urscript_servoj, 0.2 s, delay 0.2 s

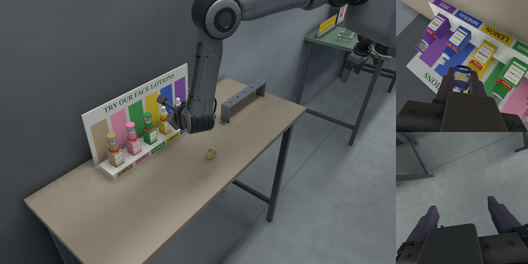R joints -29 10 -7 129 -6 -89 2, 299 -238 933, 19 -6 -98, 25 -96 11, 94. L joints 2 88 -94 84 63 6 -56, 280 621 961, 87 -8 -48, -19 86 -48, 29. Torso joints 578. Base. Camera -647 919 1611, 73 -31 -60, -39 -92 0
servoj([-0.5014, 0.1762, -0.1137, 2.2497, -0.1070, -1.5518, 0.0332]) # right
rq_move(0) # right
servoj([0.0435, 1.5414, -1.6467, 1.4717, 1.1033, 0.1080, -0.9724]) # left
rq_move(176) # left
set_torso([0.578])
set_base([0.000, 0.000, 0.0000])

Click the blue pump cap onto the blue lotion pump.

servoj([0.0968, 1.4219, -1.5890, 1.4411, 1.2568, 0.0545, -1.5397]) # left
rq_move(203) # left
